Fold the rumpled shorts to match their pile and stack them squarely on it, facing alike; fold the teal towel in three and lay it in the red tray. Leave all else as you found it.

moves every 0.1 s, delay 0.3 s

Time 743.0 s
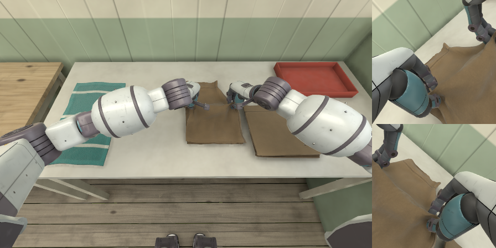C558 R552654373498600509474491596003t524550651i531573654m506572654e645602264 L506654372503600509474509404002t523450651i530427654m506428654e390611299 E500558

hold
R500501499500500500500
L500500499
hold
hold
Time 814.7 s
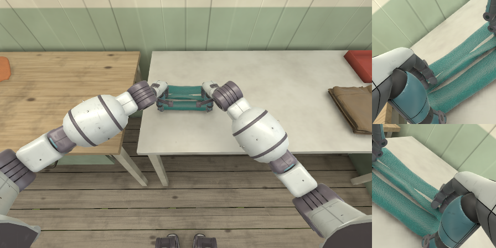C558 R524665384497599514486486598061t521517653i530599655m506599654e600640263 L471665386502599514487514402062t521483654i530401655m506401655e375615280 E500558

hold
hold
hold
R500497500499500499500 L500497500499500500500
R500494500498500499500 L500494501
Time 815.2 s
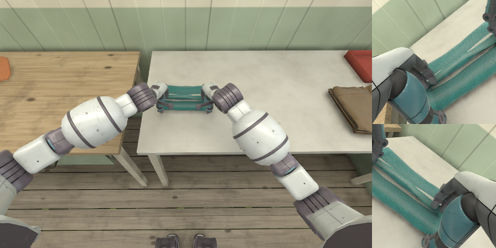C558 R524665382497599514486486598061t521517653i530599655m506599654e600640262 L471665384502599514487514402062t521483654i530401655m506401655e374615279 E500558

R500490502497500499500 L500490503497499501500
R500489504496500499500 L500489503496499501500
R500488506495500499500 L500488506495500501500
R500490508494500499500 L500490507494500501500
R500491512493500499500 L500491511493500501500
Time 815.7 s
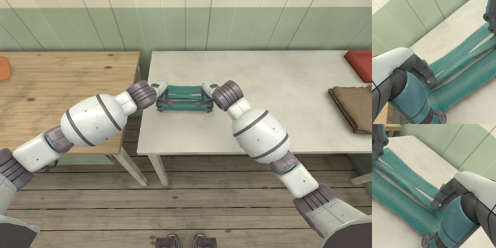C558 R524663382499599511485489598061t521517653i530599655m506599654e600640264 L471663384501599512487512402062t521483654i530401655m506401655e374614281 E500558

R499493515493500499500 L501492515492500500500
R499495518493500499500 L501494519492500501500
R499497519492500499500 L501496519492500501500
R499499518493500499500 L501500517493500501500
R499501516494500499500 L500502516495500501500e510493516
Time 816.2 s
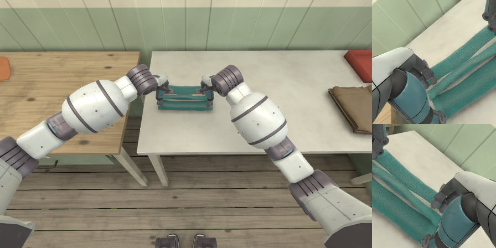C558 R524658387500600501485499599061t521517653i530599655m506599654e596636275 L471658388500600501487501401062t521483654i530401655m506401655e377610288 E500558

R500505513496500499500 L501504514496500501500
R499505512497500500500 L501504512497500500500
R500506509497500500500 L500506509497500500500
R500504506 L500505506
R500502503 L500502503499500500500
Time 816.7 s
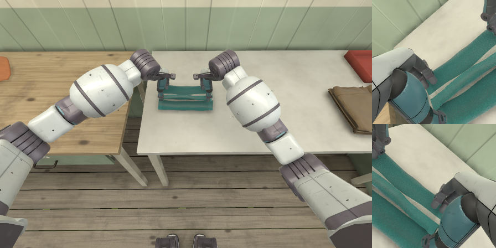C558 R523658395502599489485511598061t521517653i530599655m506599654e591632286 L472658397498599489487489401062t521483654i530401655m506401655e384607297 E500558

R500501501500500500500
R500499500
hold
hold
hold
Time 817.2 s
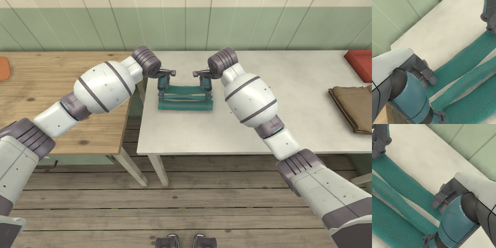C558 R523660398502599486485514598061t521517653i530599655m506599654e589631289 L472660399498599486487486402062t521483654i530401655m506401655e386607300 E500558

R500502500 L500502500
R500505500e503499500 L501505500
R500508500e502499499 L501508500
R500508500 L501509499
R500508499 L501509499
R500509498 L501510498
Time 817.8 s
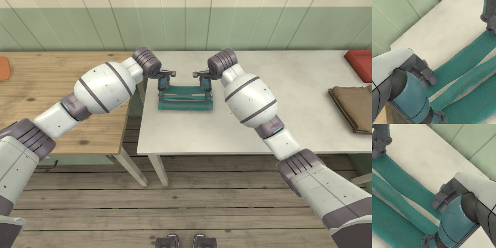C558 R523662398503599486485514598061t521517653i530599655m506599654e589631289 L472661399498599486487486402062t521483654i530401655m506401655e386607300 E500558

R500507498 L501507498
R500504498 L500503498
R500503495 L500502495
R500502492 L500502492
R500500489 L500501489
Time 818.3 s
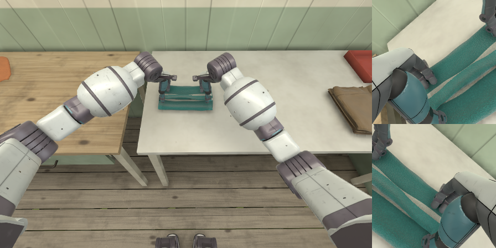C558 R523666397502599486485514598061t521517653i530599655m506599654e589632287 L472666399498599486487486402062t521483654i530401655m506401655e387609299 E500558

R500500488 L500500488
R500501489 L500501488
R500501490 L500501489
R500500491 L500500491
R499500490 L500500491500500500500
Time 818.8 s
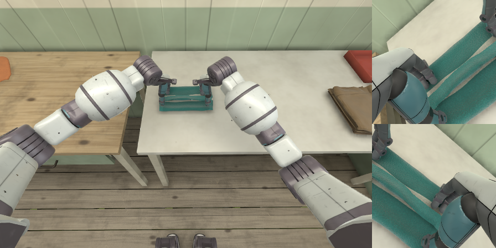C558 R523666393502599486485514598061t521517653i530599655m506599654e591634284 L472666394498599486487486402063t521483654i530401655m506401655e385610296 E500558

R500500490 L500500490
R500500490 L500501490
R500499490 L499500490
R500500490 L500500490
R500500491 L500500491
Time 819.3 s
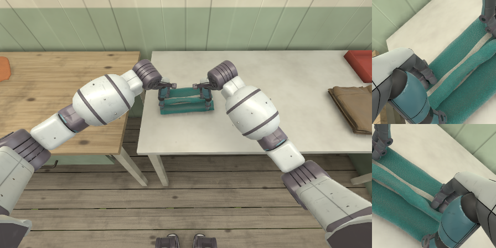C558 R523666387502599486485514598061t521517653i530599655m506599654e593635280 L472666389498599487487486402063t521483654i530400655m506401655e383611293 E500558

R500501491 L500500491e495498497
R500500490 L500500490e494498497
R500498490 L499499490
R500498491 L499499491
R500499493 L500498493
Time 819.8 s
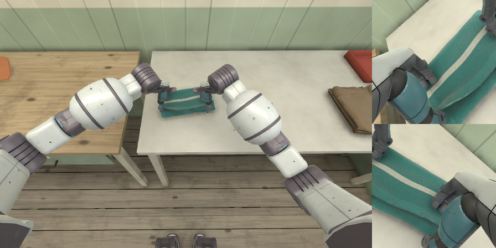C558 R523666382502599486485514598061t521517653i530599655m506599654e594636277 L472666384498599487487487402063t521483654i530400655m506401655e381611291 E500558

R500499495 L500499494
R500500496 L500500496
hold
hold
L500500500
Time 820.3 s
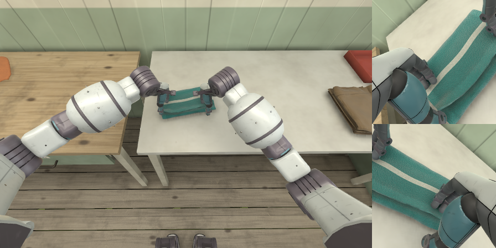C558 R523665378502599486485514598061t521517653i530599655m506599654e596637274 L472666380498599487487486402063t521483654i530400655m506401655e378611289 E500558

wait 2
R500497500501500500500 L501497499501500500500
R500494500502499501500 L501494499
R501490500503498501500 L501490498502499500500
R502489501503496501500 L502488497503499500500
R502491502504495501500 L504491495505498500500
R502495502506494502500 L505495494506497499500
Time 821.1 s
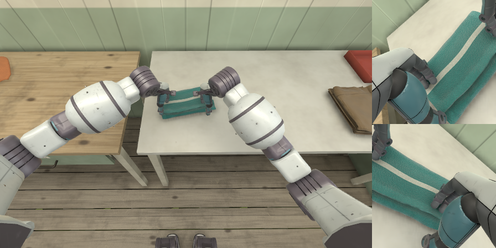C558 R523664378502599488485513598061t521517653i530599655m506599654e596637274 L472664379498599487487487402063t521483654i530400655m506401655e378611288 E500558

R502498502507493502500 L506499492507497499500
R503498502507493502500 L506499491507497500500
R504499503507493502500 L507499490507497500500
R504501503507493502500 L507500491507496500500
R503502503507493502500 L507502491507496500500
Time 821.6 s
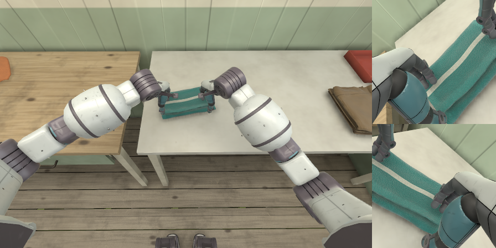C558 R524660379500600496475503597061t521517653i530599655m506599654e601636271 L474660377500600496491496400063t521483654i530400655m506401655e377612285 E500558

R503502502506494502500 L506503492507497499500
R502506502505495502500 L505507493506497499500e501507492
R501511501504496502500 L503510495504497500500
R501512501503497502500 L503511496503498500500
R501509501502498501500 L502509497
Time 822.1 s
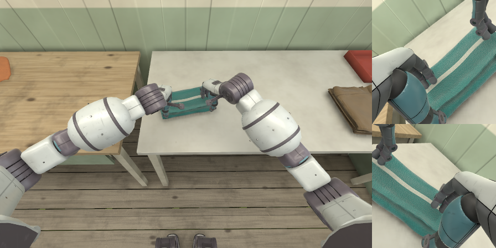C558 R525661382497600508464491593061t521517653i530599655m506599654e607635267 L477661373500600509497509400063t521483654i530400655m506401655e378617280 E500558

hold
hold
hold
hold
R500501500t500499500 L501501500t500501500i500499500m500499500
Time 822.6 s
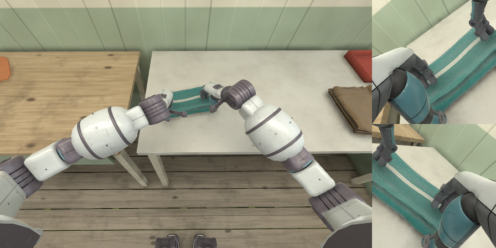C558 R526665382494599513459486590061t521517653i530599655m506599654e609635263 L479665371500599514501514401063t521483654i530400655m506401655e378620277 E500558

R500502500t500497500i500503500m500503500 L500503500
R500504500 L500504500
R500505500 L500505500
R499505500 L500505501
R500505500 L500506501
R500505500 L500505500
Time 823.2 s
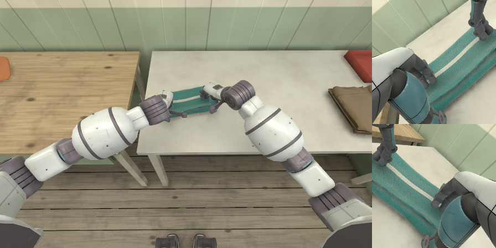C558 R526666382494599513460486590066t521515653i530601655m506601654e609635263 L479666371500599513500513401064t521484654i530400655m506400655e379620277 E500558

R500506500 L500505500
R500505500500499501500 L500505500501500501500
R500505500 L500505500
R500505500500500500500 L500505500
R500499500 L500500500
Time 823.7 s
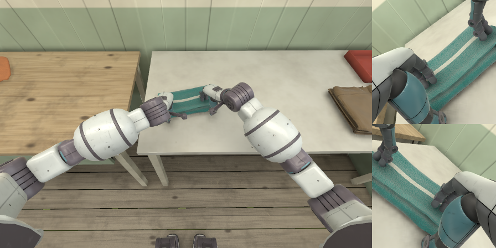C558 R526668382494599513460486590067t521515653i530602655m506602654e609636262 L479668372500599513500513401064t521484654i530400655m506400655e379621277 E500558

hold
Lt501501500
hold
hold
hold
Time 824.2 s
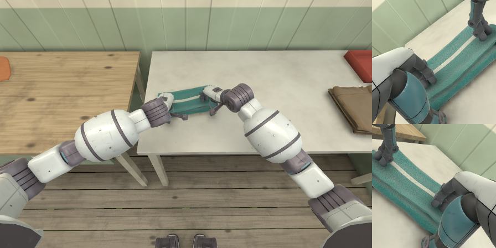C558 R526669382494599512459486590067t521515653i530602655m506602654e609636262 L479669372499599514500514401064t521484653i530400655m506400655e380621276 E500558

hold
R499502500 L500502500
L500503501
R500502500 L500504501
R500502501
R500503501 Lt500499500
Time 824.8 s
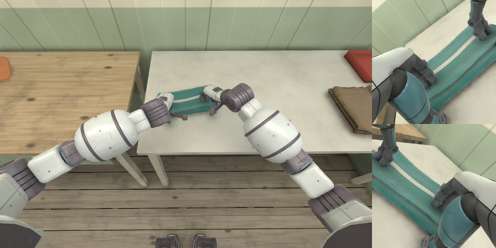C558 R526669382494599513459486590067t521515653i530602655m506602654e609636262 L479669372499599514500514401065t521485653i530400655m506400655e380621276 E500558

R500504501t500502500i500497500m500498500 Lt500497500i500503500m500502500
R500503502t500504500i500498500m500499500 L499503501t500496500
R499503502t501512500i499494500m500497500 L499503502t501488499i500508499m500504499
R499502503t501523497i499487498m500494499 L499503503t502476496i499514498m500508498
R499502503t502524496i499486498m500492499 L500502504t502476496i499515498m500509499
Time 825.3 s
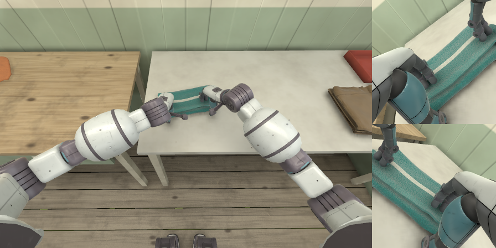C558 R526670383494599512459486590066t521515653i530601655m506601654e608636263 L479669372499599514500514401063t521484653i530401655m506400655e380621277 E500558

Rt502526494i500482497m500488498 L500501503t501478495i500515497m500510498
R500501501t501512498i500489499m500491500 Lt500492499i500509499m500507500
R500501501t499500501i500496500 L500502501t499503502i500502501
R499502502t499493503i500501501 L500502502t499508503
Rt498490503i500504501m500500501 Lt499508503i500498501m500502501
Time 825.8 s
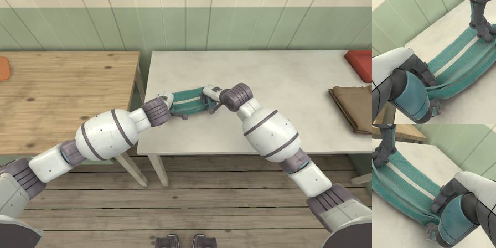C558 R525670383494599513459486590022t523544649i529583653m506590653e608636263 L479670373499599514500514401020t523456649i530418652m506412652e380621276 E500558

R500503502t499489503i500505502m500500501 L499502502
R500502502t499489502i500505501 L499503503t500504501i500497501m500500501
R499502502t499495501i500502501m500499501 Lt500505501m500500501
R499503502m500498501 L500503503i500496501
R499503503t500502500i501499500 Lt499501501i500499501m500501501
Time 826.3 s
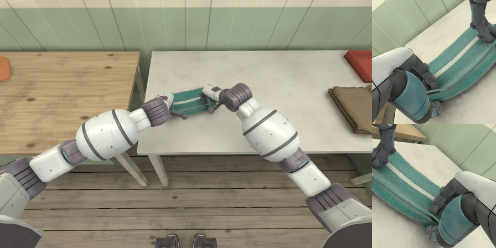C558 R525670384494599513459486590031t522534652i529584654m506587654e607636264 L479670374499599515500515401026t522464652i529419653m506416653e380622277 E500558

Rt500500501i501501500 L500503502t500499500m500499500
R499503503t501510498i500496499m500497499 L500503502t501488498i500506499m500503499
Rt502523494i500488497m500493498 L499503503t502476493i500514496m500507498
R499503503t503534488i500480494m500489496 L500503503t503468488i500520493m500511497
R500501502t503528489i500481494m500490496 L500502502t503474490i500518494m500510497
